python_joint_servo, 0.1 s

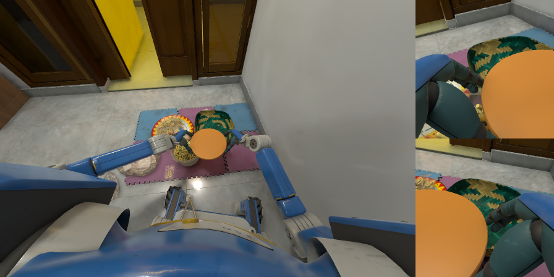R joints 10 13 -19 94 34 -54 24, 543 -34 189, -8 56 -83, 99 10 -3, 95, tips 13 -9 124, 21 102 125, 4 101 125. L joints 17 53 -50 107 17 -35 90, 515 151 188, 9 -55 -83, -98 -20 3, 96, tips 13 9 124, 20 -104 125, 4 -103 125. Torso joints 55. Base. Camera 122 10 834, 56 7 -83, 13 -99 0
right.servo_j([0.172, 0.219, -0.338, 1.633, 0.590, -0.942, 0.425])
right.gripper.move(0.095)
right.move_thumb(0.013, -0.009, 0.124)
right.move_index(0.021, 0.102, 0.125)
right.move_middle(0.004, 0.101, 0.125)
left.servo_j([0.293, 0.933, -0.876, 1.866, 0.305, -0.608, 1.569])
left.gripper.move(0.096)
left.move_thumb(0.013, 0.009, 0.124)
left.move_index(0.020, -0.104, 0.125)
left.move_middle(0.004, -0.103, 0.125)
torso.move(0.055)
base.move(0.000, 0.000, 0.000)

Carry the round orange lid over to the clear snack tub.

right.servo_j([0.233, 0.195, -0.479, 1.590, 0.483, -0.884, 0.598])
right.gripper.move(0.092)
right.move_thumb(0.016, -0.007, 0.125)
right.move_index(0.021, 0.100, 0.125)
right.move_middle(0.004, 0.100, 0.125)
left.servo_j([0.278, 1.067, -0.881, 1.842, 0.398, -0.466, 1.542])
left.move_thumb(0.015, 0.009, 0.124)
left.move_index(0.021, -0.102, 0.126)
